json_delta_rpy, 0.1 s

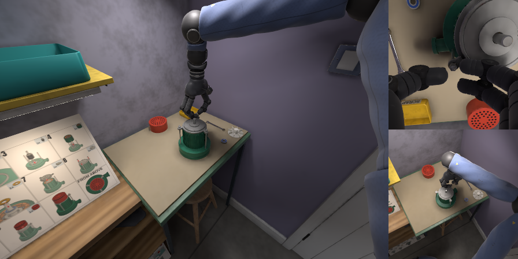R 754 -118 163, -1 0 -100, -48 87 1, 13, tips 0 -19 158, 15 17 160, -15 17 160. Base. Head -8 36. Camera 143 -17 534, 80 -12 -60, -15 -99 0

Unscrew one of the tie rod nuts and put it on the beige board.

{"arm": {"position": {"x": -0.2, "y": -1.1, "z": -0.1}, "rotation": {"roll": -0.2, "pitch": 0.0, "yaw": -10.6}, "grip": 0.08}}
